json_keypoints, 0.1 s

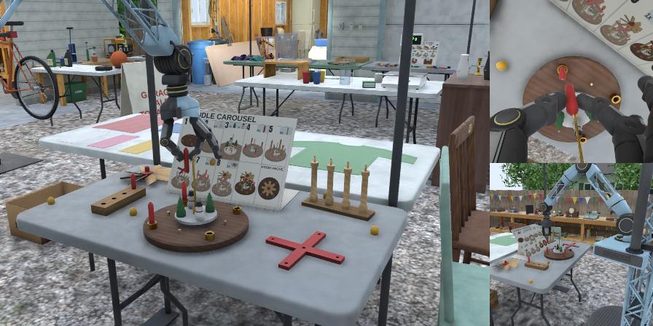R 753 107 190, 6 -5 -100, 78 -62 7, 9, tips 0 -17 175, 30 95 176, 0 15 177, -30 95 176. Base. Camera -28 -978 578, 65 69 -30, 72 -69 -1
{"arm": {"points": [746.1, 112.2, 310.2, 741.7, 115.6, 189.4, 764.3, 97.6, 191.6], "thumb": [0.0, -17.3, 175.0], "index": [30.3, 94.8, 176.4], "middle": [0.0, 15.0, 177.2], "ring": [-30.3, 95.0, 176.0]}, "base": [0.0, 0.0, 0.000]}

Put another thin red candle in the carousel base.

{"arm": {"points": [767.9, 61.0, 309.4, 767.1, 61.5, 188.9, 782.2, 48.5, 190.4], "thumb": [0.0, -5.4, 170.5], "middle": [0.0, -3.4, 169.6], "ring": [-30.3, 94.8, 176.1]}}
